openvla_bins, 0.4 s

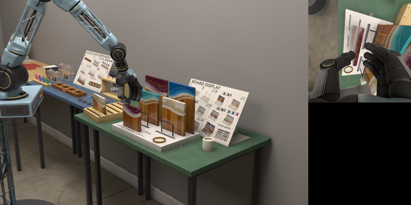R -126 -19 2149, 20 87 45, 64 -46 61, 24, tips 0 -25 176, 30 22 178, 0 22 178, -30 23 178. Base. Camera 812, 0 -96 -29

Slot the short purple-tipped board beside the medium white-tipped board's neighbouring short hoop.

129 132 130 132 145 143 41 128 128 128 128 128 128 128 128 128 128 128 128 128 128 128
